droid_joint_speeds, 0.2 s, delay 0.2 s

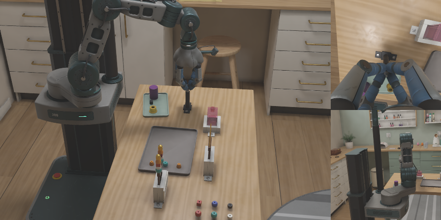R joints -47 -56 15 97 0 68 138, 90 493 906, 0 0 -100, 81 -58 0, 6, tips 0 -11 157, 13 0 157, 0 14 158, -13 0 157. Torso joints 486. Base. Camera 1625 594 1791, -83 -10 -54, -11 99 -2

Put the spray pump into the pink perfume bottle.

[-0.07, 0.23, 0.01, -0.57, 0.00, 0.55, -0.68, 1.00, 0.000, 0.000, 0.000, 0.000, 0.000, 0.000, 0.000, 0.000, 0.000, 0.000, 0.000, 0.000, 0.000, 0.000, 0.000, 0.00]
